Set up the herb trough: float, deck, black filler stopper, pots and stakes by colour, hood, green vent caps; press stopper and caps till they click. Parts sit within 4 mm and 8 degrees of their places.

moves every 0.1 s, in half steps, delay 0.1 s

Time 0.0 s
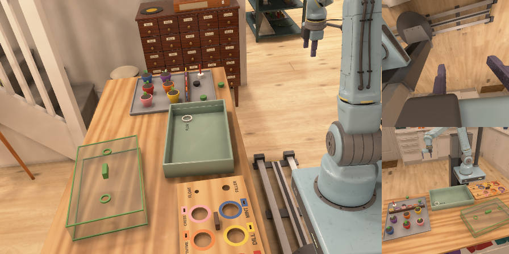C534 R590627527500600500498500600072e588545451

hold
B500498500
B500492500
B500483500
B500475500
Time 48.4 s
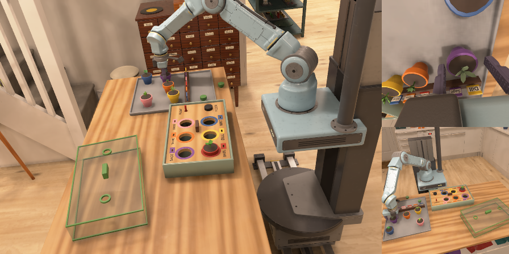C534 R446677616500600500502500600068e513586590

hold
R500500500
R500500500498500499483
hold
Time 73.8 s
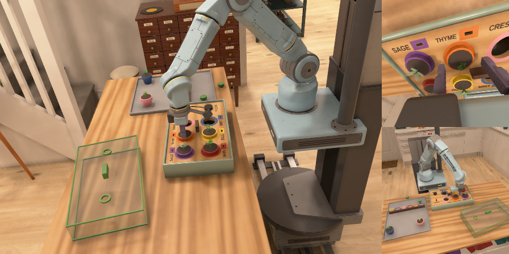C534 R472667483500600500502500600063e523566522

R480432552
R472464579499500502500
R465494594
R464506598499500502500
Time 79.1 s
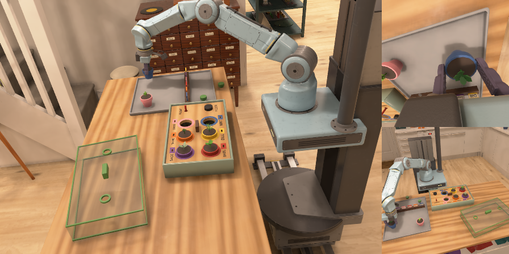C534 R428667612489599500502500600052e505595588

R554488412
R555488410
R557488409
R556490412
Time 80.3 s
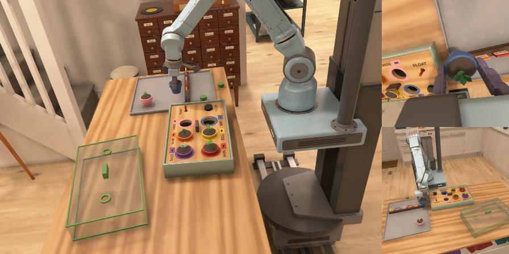C534 R466659551489599500502500600052e533556556

R556488411
R556490412
R555488410
R554488412
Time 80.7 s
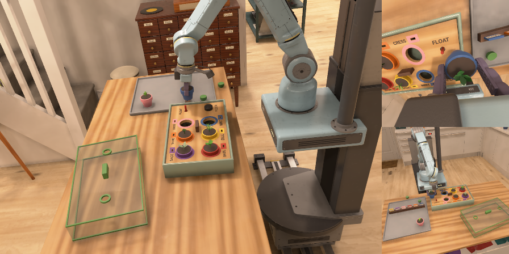C534 R478656531489599500502500600052e541551547

R554490412
R554492412
R550506417
R545524426
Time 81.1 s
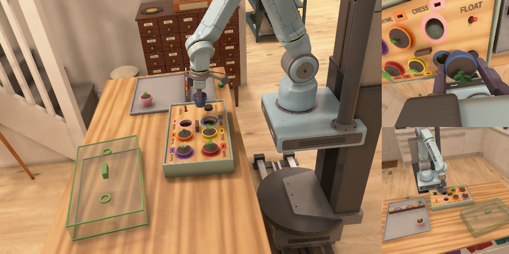C534 R488655514489599500502500600052e547549540

R532540451
R513544479
R503530497
hold
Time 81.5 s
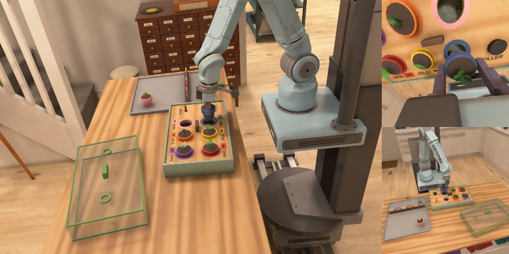C534 R494664505490599500502500600052e543551534

hold
hold
hold
R498516499
R496532499
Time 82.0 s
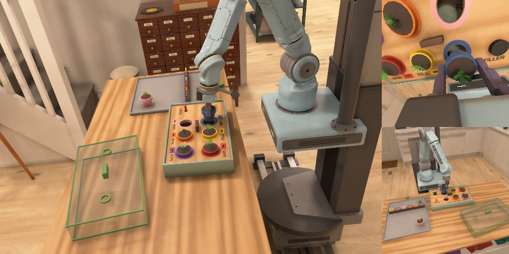C534 R494664505490599500502500600052e543551534

R498540501
R499536502
R500528500
R500518500
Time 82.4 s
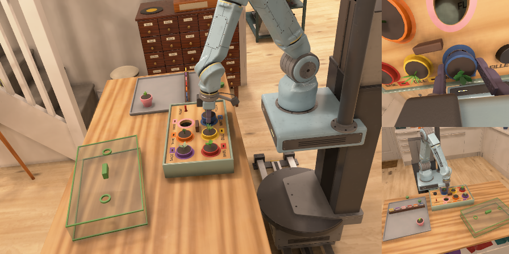C534 R494671505490599500502500600052e537554531

R500510500
hold
hold
hold
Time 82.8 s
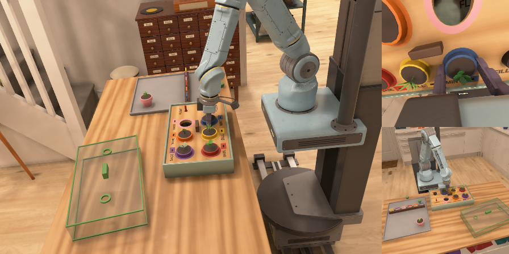C534 R493674505490599500502500600052e536555530

R500500500500500500510
hold
hold
hold
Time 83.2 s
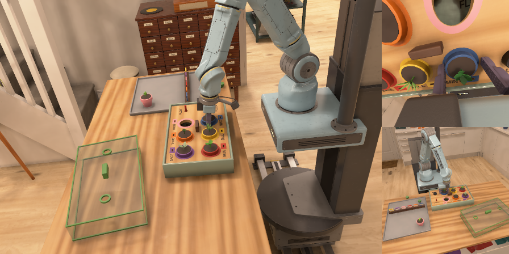C534 R493674505489599500502500600062e536555530

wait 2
R501494498
R501486496
R501464498
R498440501
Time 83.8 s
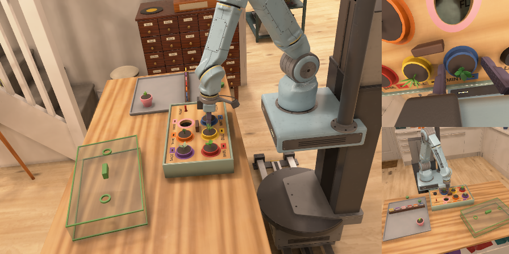C534 R494670505490599500502500600062e538553531

R492416506
R483408516500500500506
R457434537501500498500
R434472559501500496500
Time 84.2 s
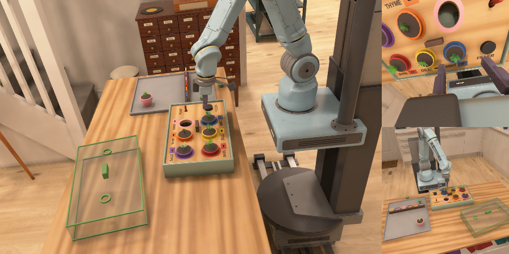C534 R489653509490599500502500600069e548549538

R420502570499500496500
R419514576499500496500
R421522574e436532537
R422522572501500498500
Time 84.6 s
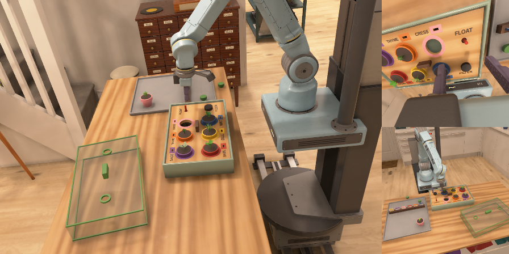C534 R473654523493600500502500600068e539552542

R422520572501500496500
R420522572501500496500
R420522572
R422520572499500498500
